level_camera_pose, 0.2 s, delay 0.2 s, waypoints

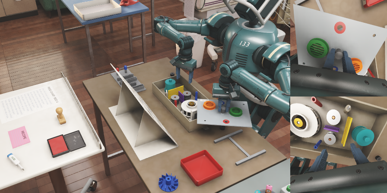R 170 879 1357, 0 100 1, -79 -1 61, 64. L 312 857 1067, -1 100 0, -99 -1 14, 21. Base. Camera 1008, -2 59 81, 100 4 0
R542720589500600501421499561064 L578714517499600500401499514021 B500500500

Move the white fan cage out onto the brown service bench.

R548717562500600500417500555064 L593727496500600500404500471000
